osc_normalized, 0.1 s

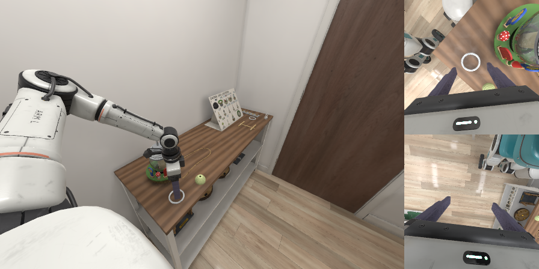R 296 -304 376, 0 0 -100, 0 100 0, 128. L 361 397 73, -1 0 -100, 56 83 0, 93. Base. Head 40 32. Camera 139 58 587, 65 55 -53, 64 -77 0

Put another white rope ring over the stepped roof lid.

[0.000, 0.000, 0.000, 0.000, 0.000, 0.000, -1.00, 0.002, 0.000, -0.062, 0.000, 0.000, 0.000, -0.46, 0.000, 0.000, 0.000, 0.000, 0.000]
